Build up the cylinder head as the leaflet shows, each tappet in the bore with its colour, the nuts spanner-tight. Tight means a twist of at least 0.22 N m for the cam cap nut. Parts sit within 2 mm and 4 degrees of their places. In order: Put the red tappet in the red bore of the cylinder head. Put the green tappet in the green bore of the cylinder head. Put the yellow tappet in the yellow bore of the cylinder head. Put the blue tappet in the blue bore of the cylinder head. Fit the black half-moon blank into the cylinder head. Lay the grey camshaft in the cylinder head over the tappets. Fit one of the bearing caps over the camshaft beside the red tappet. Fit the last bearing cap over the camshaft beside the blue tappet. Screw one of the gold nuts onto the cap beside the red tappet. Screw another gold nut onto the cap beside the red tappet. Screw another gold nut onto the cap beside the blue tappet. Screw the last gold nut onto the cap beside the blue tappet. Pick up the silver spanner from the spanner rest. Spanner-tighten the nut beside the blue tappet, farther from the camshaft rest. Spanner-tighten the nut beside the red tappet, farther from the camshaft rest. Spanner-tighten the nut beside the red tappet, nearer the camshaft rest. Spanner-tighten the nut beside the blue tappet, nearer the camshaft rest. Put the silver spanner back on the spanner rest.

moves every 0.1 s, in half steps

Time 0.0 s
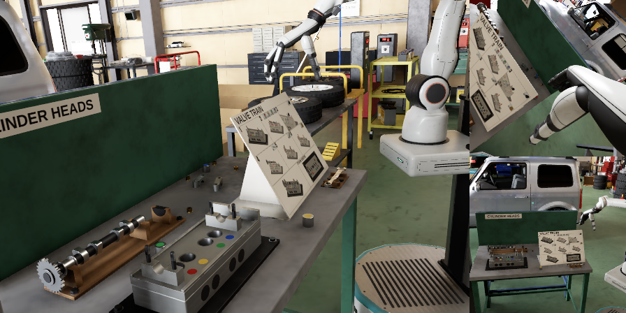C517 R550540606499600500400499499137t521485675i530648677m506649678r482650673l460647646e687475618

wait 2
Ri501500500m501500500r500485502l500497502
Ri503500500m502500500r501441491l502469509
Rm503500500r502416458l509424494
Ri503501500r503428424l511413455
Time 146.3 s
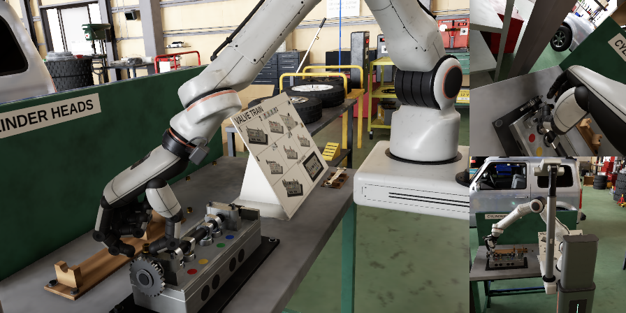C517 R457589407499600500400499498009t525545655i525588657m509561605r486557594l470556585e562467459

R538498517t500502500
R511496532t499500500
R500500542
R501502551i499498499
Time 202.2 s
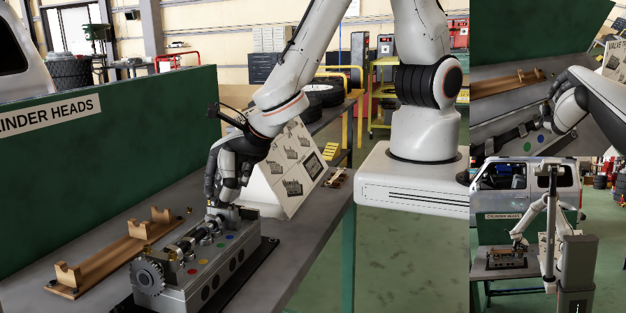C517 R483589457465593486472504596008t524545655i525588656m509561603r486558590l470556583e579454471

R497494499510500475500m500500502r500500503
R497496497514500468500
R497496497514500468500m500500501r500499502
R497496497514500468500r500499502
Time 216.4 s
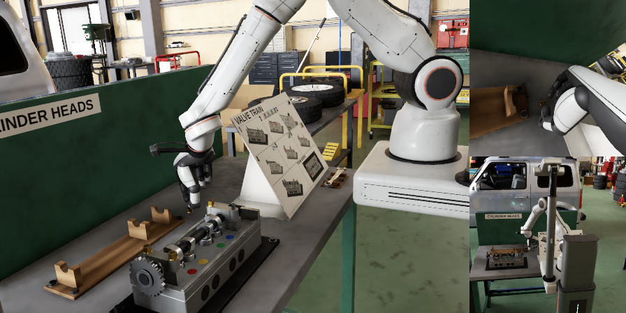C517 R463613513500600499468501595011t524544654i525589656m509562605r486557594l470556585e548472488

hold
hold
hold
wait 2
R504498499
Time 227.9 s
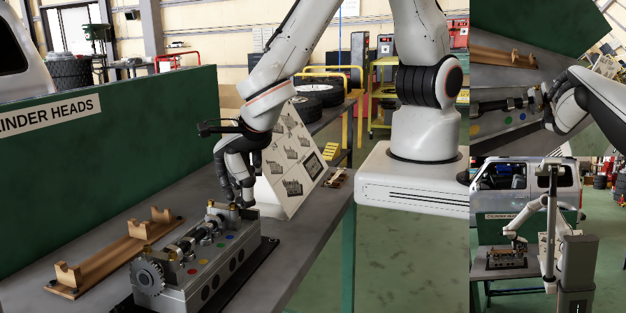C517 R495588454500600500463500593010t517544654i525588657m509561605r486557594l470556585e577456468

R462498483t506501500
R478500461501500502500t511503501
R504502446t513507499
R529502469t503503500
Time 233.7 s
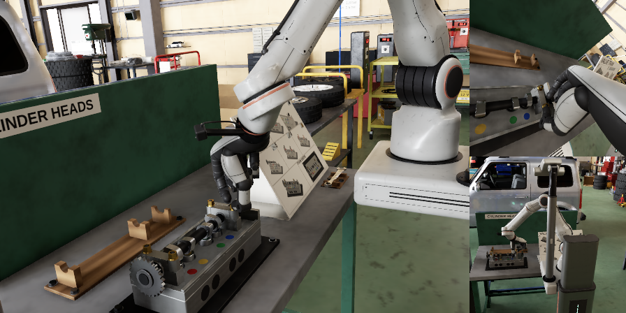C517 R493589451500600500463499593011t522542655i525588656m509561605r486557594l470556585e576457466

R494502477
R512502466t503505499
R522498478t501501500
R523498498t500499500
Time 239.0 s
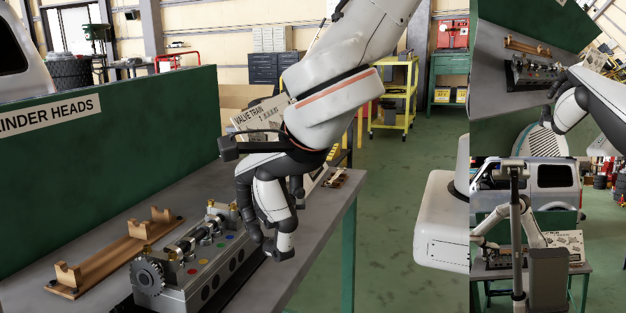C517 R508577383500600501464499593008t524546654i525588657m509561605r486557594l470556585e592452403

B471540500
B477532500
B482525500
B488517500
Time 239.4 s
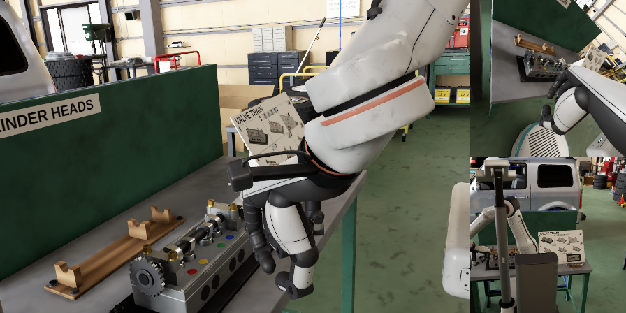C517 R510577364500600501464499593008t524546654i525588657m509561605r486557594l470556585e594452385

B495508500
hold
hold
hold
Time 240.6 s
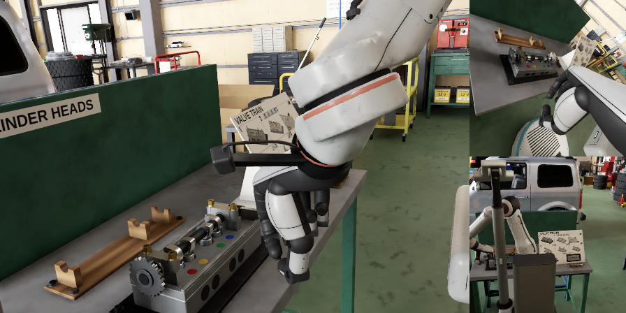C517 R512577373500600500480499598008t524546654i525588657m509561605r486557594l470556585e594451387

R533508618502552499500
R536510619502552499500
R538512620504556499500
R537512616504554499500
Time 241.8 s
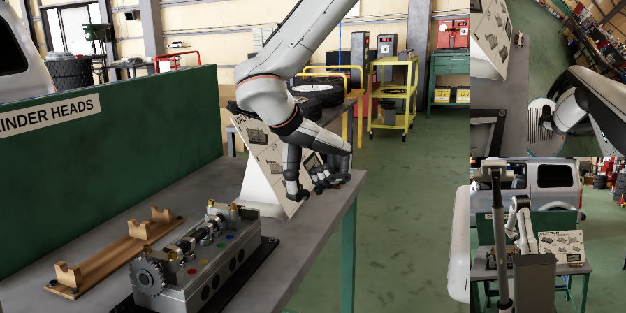C517 R536586450502600500583499555008t524546654i525588657m509561605r486557594l470556585e585454412

R543516616502546499500
R544516614504544499500
R546518617504546499500
R542518614503542501500
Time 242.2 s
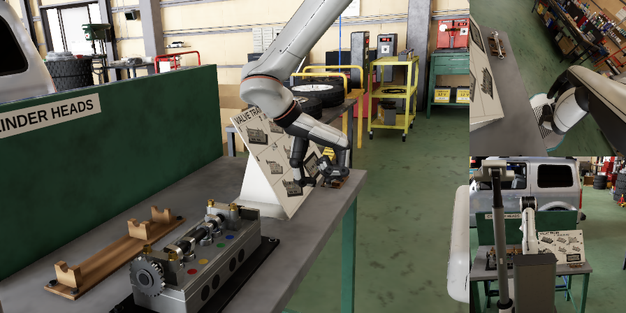C517 R547590478502600499598498518008t524546654i525588657m509561605r486557594l470556585e581459427

R543518616503540501500
R545518616502540499500
R546518613502540499500
R544518612503536501500
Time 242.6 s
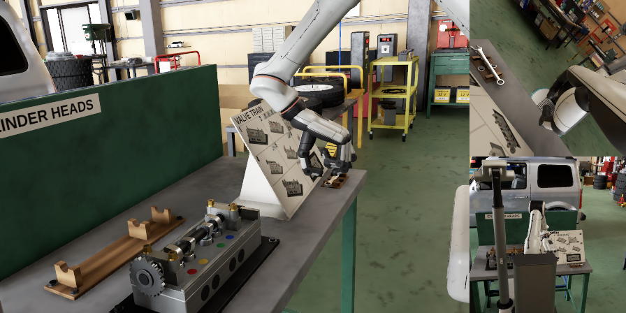C517 R556594504501600498599499487008t524546654i525588657m509561605r486557594l470556585e580469445

R544518612504532501500
R545520616504532501500
R544520612503528501500
R544522612503526501500
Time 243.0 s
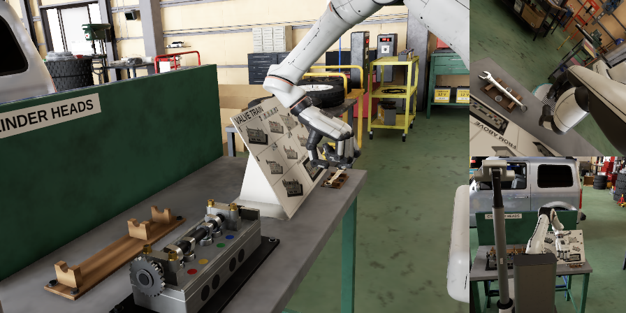C517 R565598526501600498594499465008t524546654i525588657m509561605r486557594l470556585e582483463

R541524611505522502500
R538526601505514502500
R532528591505508502500
R523530564
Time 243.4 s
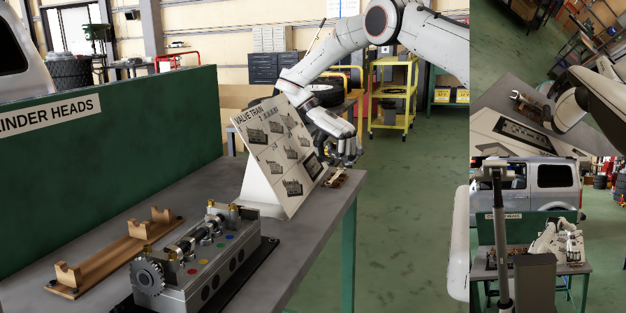C517 R574604549499600499588500452008t524546654i525588657m509561605r486557594l470556585e585502478

R512530540
R504516518
R499502503
hold
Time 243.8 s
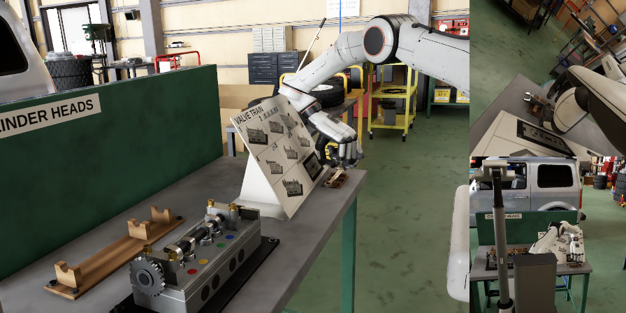C517 R576609557499600500587501451008t524546654i525588657m509561605r486557594l470556585e586510481

hold
hold
hold
hold
R499498496
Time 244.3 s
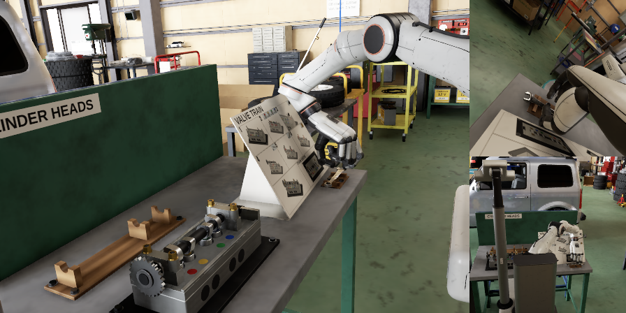C517 R576609557499600501587501451008t524546654i525588657m509561605r486557594l470556585e586509480

R496496495
hold
hold
hold
R500508494
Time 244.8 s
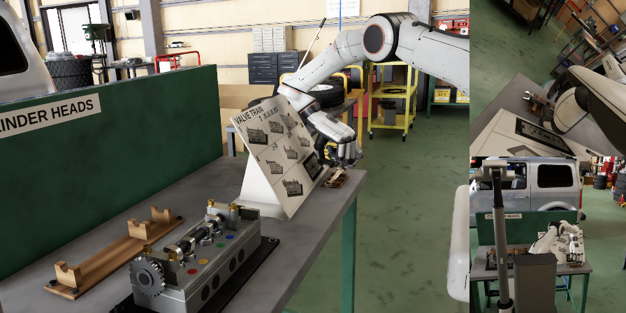C517 R575609557499600501587501451008t524546654i525588657m509561605r486557594l470556585e585509480

R499518492
R499522492
R501516496
R503510497500502500500
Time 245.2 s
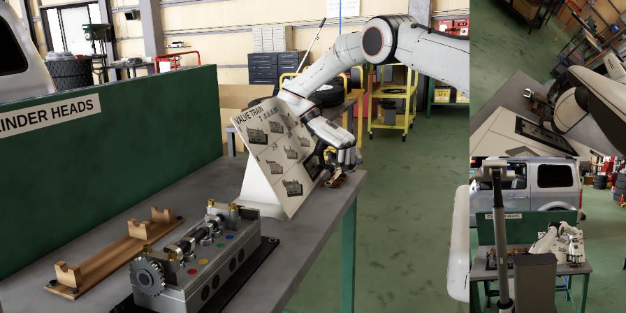C517 R575613556499600500587501451008t524546654i525588657m509561605r486557594l470556585e585510480

R503506497
R505508496500502500500
R505508496500504500500
R505508496501506502500
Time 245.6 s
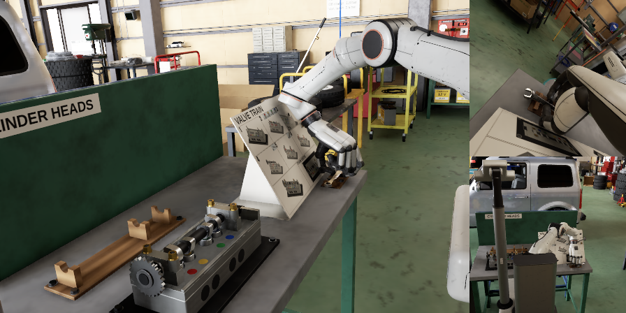C517 R576616556499600500586501449008t524546654i525588657m509561605r486557594l470556585e585512481

R505508496
R506508494500504500500
R504506494
R503502497
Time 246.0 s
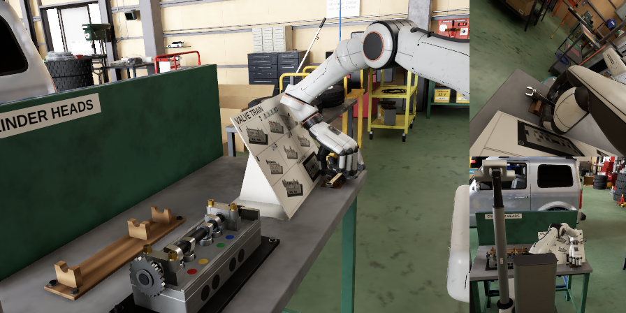C517 R577618555499600500585501447008t524546654i525588656m509561605r486557594l470556585e586513481

hold
hold
R501500497
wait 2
R500496500i499500501
R501494502500498500500
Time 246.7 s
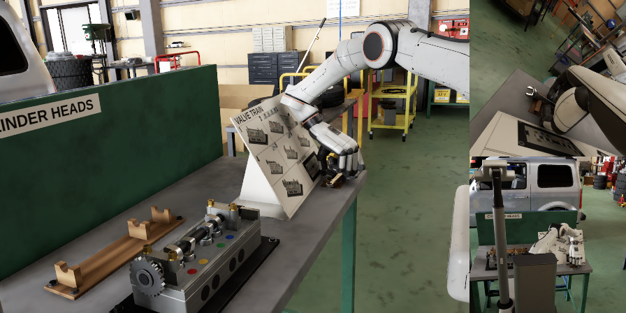C517 R577618555499600500585501447008t524546654i525588656m509561605r486557594l470556585e586513481

R501494502
hold
R500496500i500500499
hold
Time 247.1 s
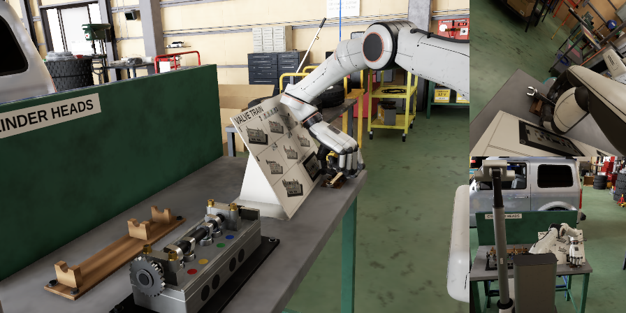C517 R577617556499600500585501447008t524546654i525588657m509561605r486557594l470556585e586513482

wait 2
Rt500502500i500498500
Rt500505500i500495500
hold
Ri501495500
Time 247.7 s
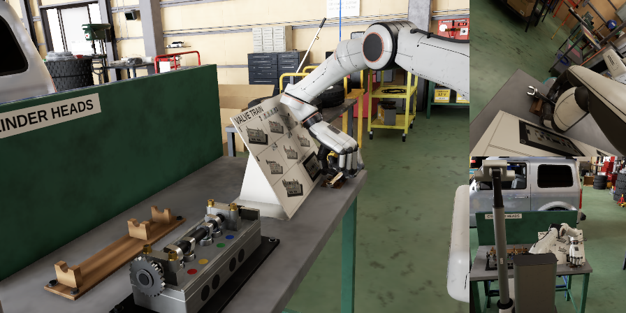C517 R577617556499600500585501447002t524550654i525584657m509561605r486557594l470556585e586513482

Rt500502500i501495500
Rt500498500i500499500
Rt500502499i500496498m500500499r500500498l500500499
Rt501507496i501493495m500500496r500500496l500500496
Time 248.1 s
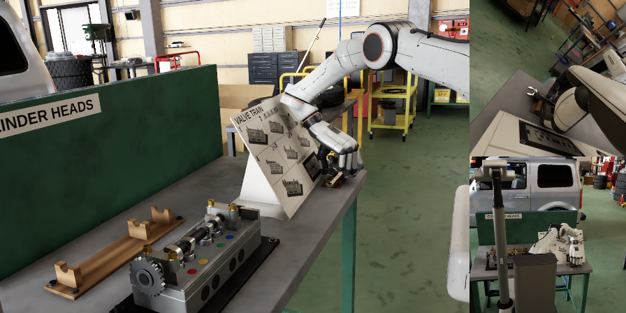C517 R577617556499600500585501447001t524550654i526582656m509561604r486557593l470556584e586513482

Rt502512495i502489494m500500495r500500496l501500496
Rm500500495r500500496l501501496
Rt501511496i502489496m500500495r500500496l501501496
Rm500500496r500501496
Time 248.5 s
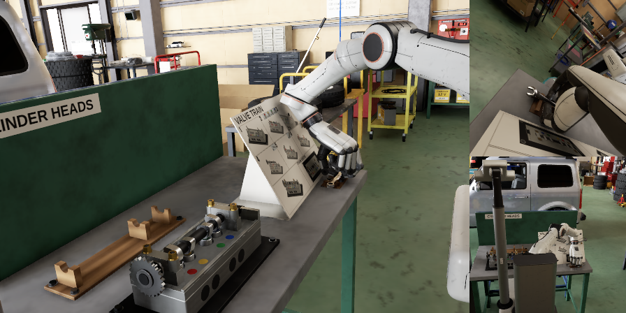C517 R577617556499600500585501447000t524551654i526581656m509562598r486557588l470557579e586513482

Ri502489495m500500496r500501496l500501497
R501496497t502511495m500500496r500501496l500501497
R501488496500498500500
R500478494500496500500m500500496r500501496l500501497
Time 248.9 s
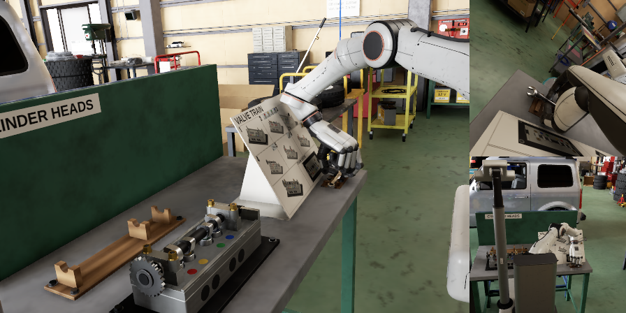C517 R577616556499600500586501448000t524552654i526581656m509562593r486558583l469558575e586512481

R500476487500486500500
R499476479500474500500m500501497r500501497l500501497
R496472465499460498500m500502498r499502498
R493466456499450498500
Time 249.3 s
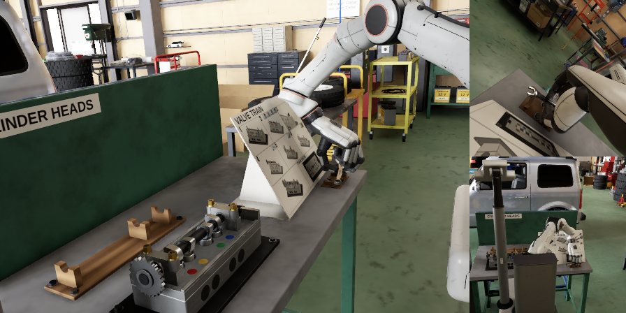C517 R576611550499600500595501470000t524552654i526581656m509563590r486559580l469559572e585499476

R486464448499446498500
R482464443499444498500
R476464438499444498500
R473466435499444498500
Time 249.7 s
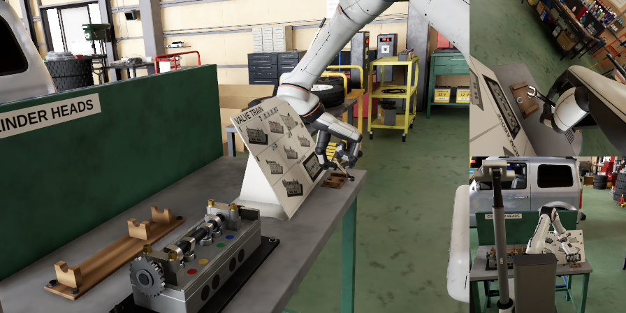C517 R572603538500600500599500513000t524552654i526581656m509564589r485560580l469559572e584479462

R470466432501446496500
R464466428501444497500
R459466425499444498500
R456468422497444499500
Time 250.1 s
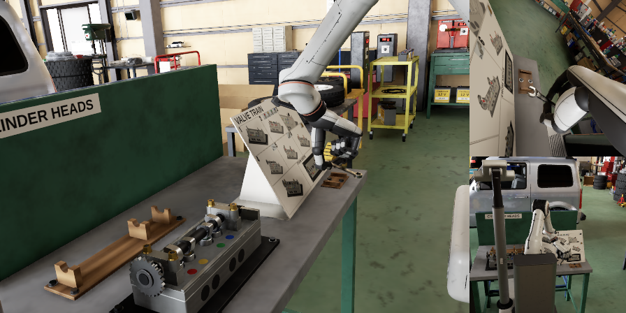C517 R565597525502600501587498548000t524552654i526581656m509564589r485560580l469559572e586465445

R450468418499446498500
R447470415499446498500
R442472412498444501500
R438476414498446501500
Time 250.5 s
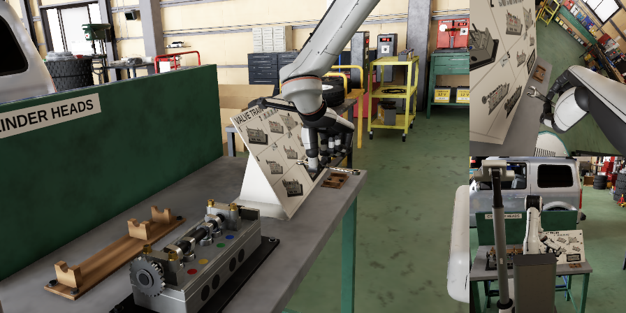C517 R551591504503600502555497583000t524552654i526581656m509564589r485560580l469559572e591455429

R431476408498444501500
R426480405498444501500
R425484408498446501500
R423488408498444501500
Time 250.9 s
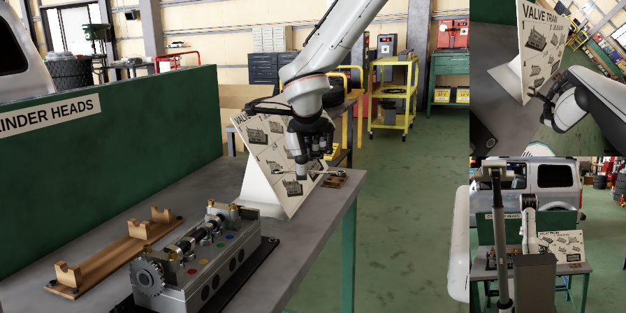C517 R534587484503600504515495599000t524552654i526581656m509564589r485560580l469559572e596450416

R419494410496444501500
R423500413496446499500
R428506423496446499500
R439512435496448501500
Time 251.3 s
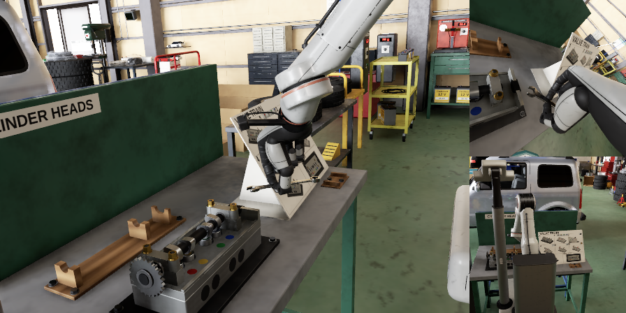C517 R518588465503600505473496596000t524552654i526581656m509564589r485560580l469559572e597449411

R456516454496460501500
R476516474496474501500
R488510491
R498502501499498503500
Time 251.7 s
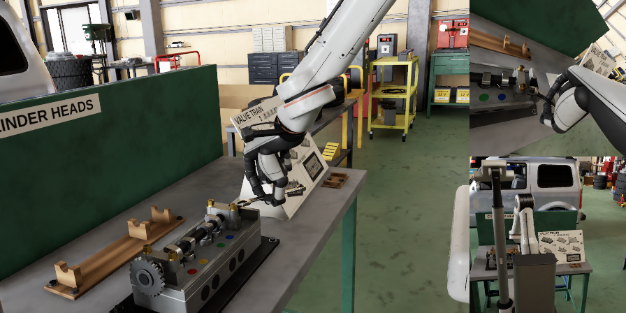C517 R513591460503600504457497590000t524552654i526581656m509564589r485560580l469559572e596450410

hold
hold
hold
hold
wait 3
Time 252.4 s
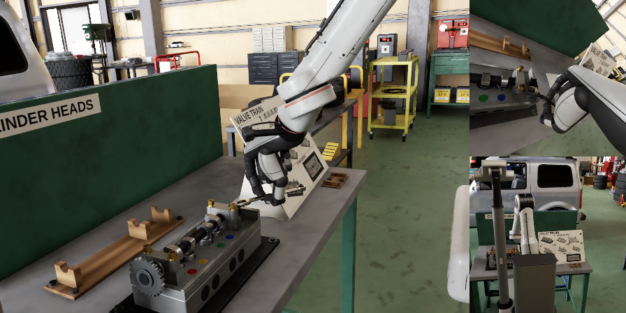C517 R513591460502600504457497590000t524552654i526581656m509564589r485560580l469559572e596450410

R503498503500498500500
R504498505
hold
hold
hold
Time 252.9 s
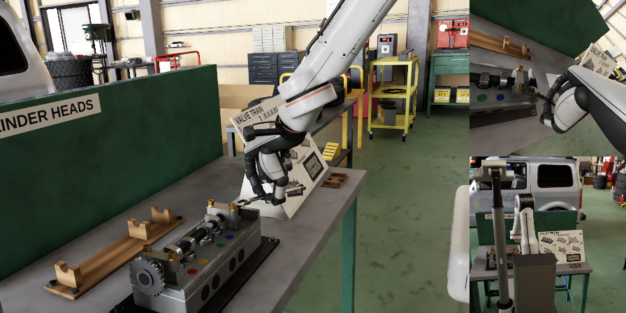C517 R513590460502600504457497590000t524552654i526581656m509564589r485560580l469559572e596450411

R498498501501500502500
R496498499501500504500
R496500499503500503500
R496500501503500503500
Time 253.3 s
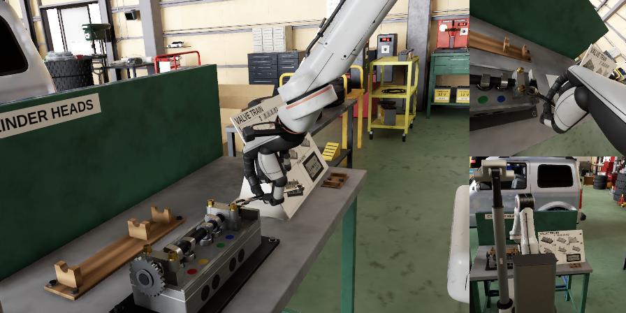C517 R512591461501600505457496590000t524552654i526581656m509564589r485560580l469559572e596450411

R496500499
R497498497
R497498497
R497498499
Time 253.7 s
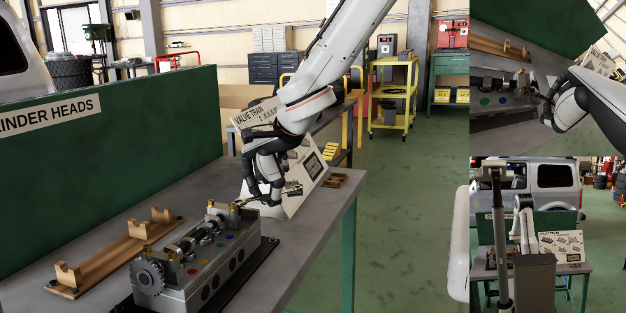C517 R511591460500600506457495590000t524552654i526581656m509564589r485560580l469559572e595450410

R497500499
R501498497
R504498494500504500500
R507498491500510500500
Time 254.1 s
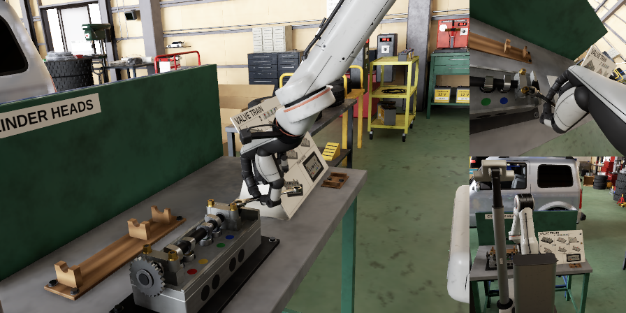C517 R510591459500600506458495591000t524552654i526581656m509564589r485560580l469559572e594450410

R506498487500520500500
R507498483500528500500
R506498481500530500500
R506500481500530500500
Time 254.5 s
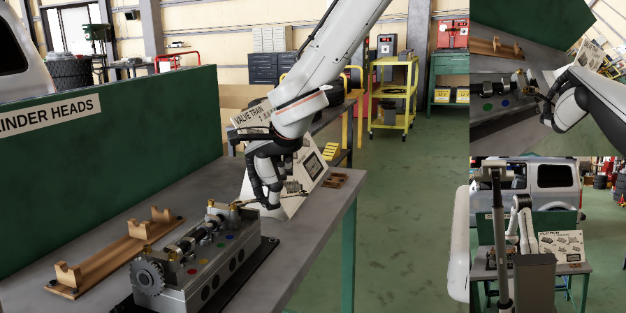C517 R512591456500600506476494597000t525552654i526581656m509564589r485560580l469559572e592451409

R505500483500528500500
R504498486499524498500
R501498496
R499500504
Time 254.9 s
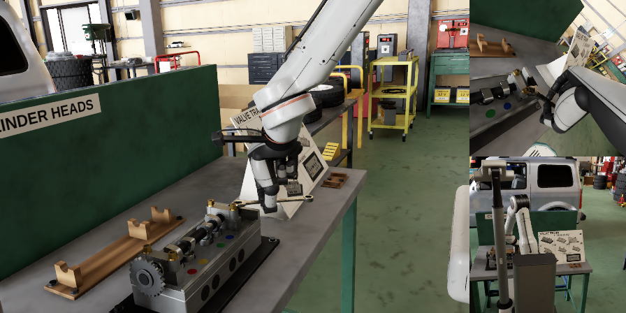C517 R512591453501600506492494600000t525552654i526581656m509564589r485560580l469559572e588452407

R498498505
R497498499498502501500
R496498499500498500500
R496498501500492500500
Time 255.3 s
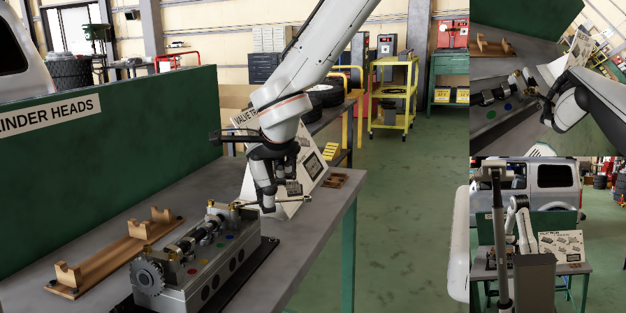C517 R511591453502600505492495600000t524552654i526581656m509564589r485560580l469559572e587453408

R497498499
R499498496501502502500
hold
hold
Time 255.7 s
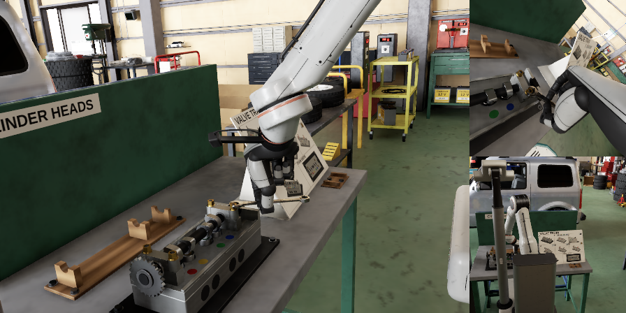C517 R510591453501600506490495599000t524552654i526581656m509564589r485560580l469559572e587453407

hold
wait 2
R499498498t502510496i502489493r500502499
R497500497500502500500
R496500495500508500500
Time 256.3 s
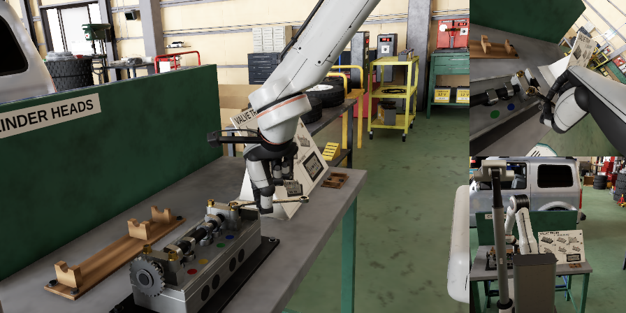C517 R510591452501600505491495599000t525551654i526581656m509564589r486561579l469559572e587453407

R499498492500516500500
R502498489500522500500
R502498487500524500500
R501498485500528500500
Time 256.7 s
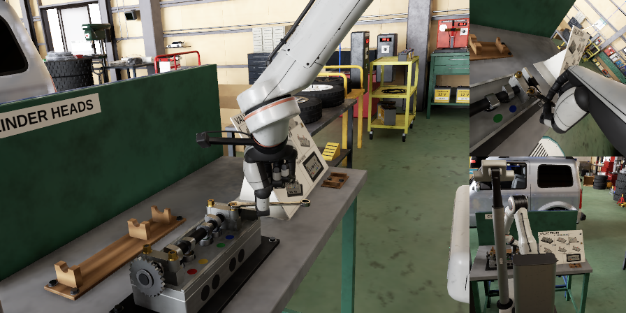C517 R509591450502600505506495600000t524551654i526581656m509564589r486561579l469559572e583454406

R501498485500532500500
R498498484500534500500
R498500482500536500500
R497500480499536498500
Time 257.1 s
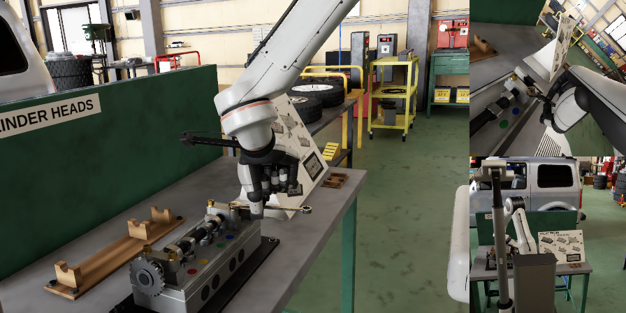C517 R509591446503600505531494595000t524552654i526581656m509564589r486561579l469559572e577458405

R496498482497536499500
R494498483498536501500
R492498484500536500500
R492498484500536500500
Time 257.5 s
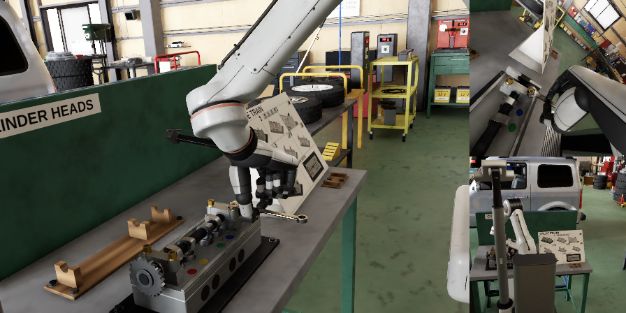C517 R508591442504600504556495582000t525552654i526581656m509564589r486561579l469559572e570462405

R491500486498532501500
R492500488497530499500
R492498490499526498500
R493498492500522500500
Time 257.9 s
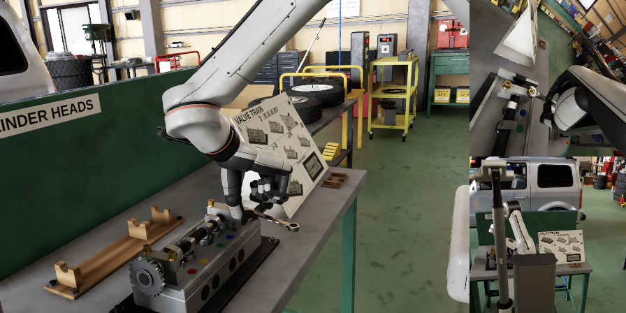C517 R506591439505600502572495569000t525552653i526581656m509564589r486561579l469559572e564467406

R493498492500518500500
R496498495498510501500
hold
hold
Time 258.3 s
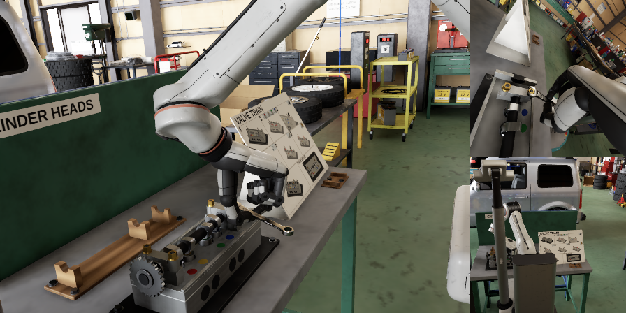C517 R505591438505600501579495561000t524552653i526582656m509564589r486561579l469559572e562469407

R499496496500506500500
R495498493502516499500
R491498493500522500500
R488498491500524500500
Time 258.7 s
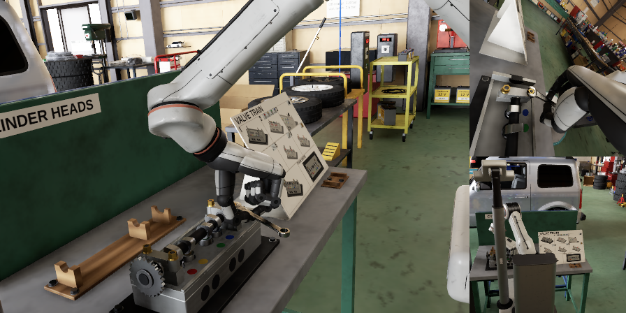C517 R504591437505600500585495552000t524552653i526582656m509564589r486561579l469559572e560471408

R488498491500526500500
R488498491500526500500
R489498493501522502500
R489498493501518502500
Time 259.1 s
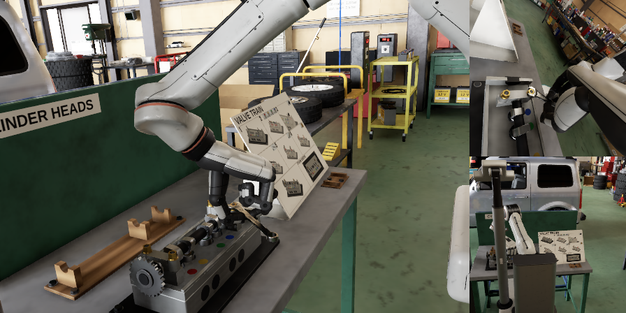C517 R501591436505600500594495535000t524553653i526582656m509564589r486561579l469559572e556475410

hold
hold
R499498498500500500500
hold
hold
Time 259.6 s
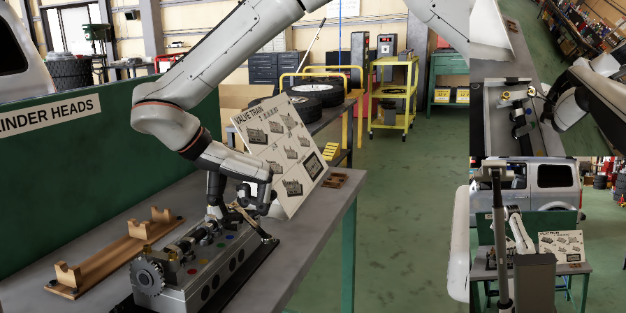C517 R501591435505600499595495531000t524553653i526582656m509564589r486561579l469559572e555476410

R507496502500484500500
R512496504500472500500
R511496502500480500500
R507498502500492500500
